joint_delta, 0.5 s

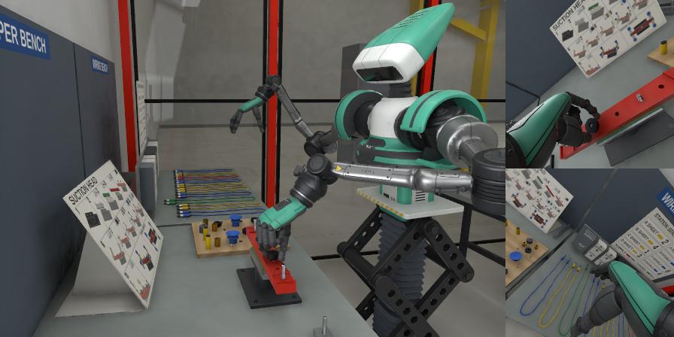R joints 13 58 40 114 67 -108 2, 376 -480 305, 0 0 -100, 100 0 0, 96, tips 15 -12 123, 21 106 124, 4 106 125, -13 107 122, -28 104 102. L joints 62 71 -70 125 44 -66 60, 467 233 100, 1 0 -100, -100 -1 -1, 5, tips -2 -32 124, 32 -60 126, 6 -45 69, -10 -41 62, -22 -40 56. Torso joints 311. Base. Camera 687 1006 463, -21 -96 -20, -98 22 1

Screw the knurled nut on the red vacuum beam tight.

Rt500500500 L500500500500500501500511t519507500i483494500m500500500r500500500l500500500 B500500500
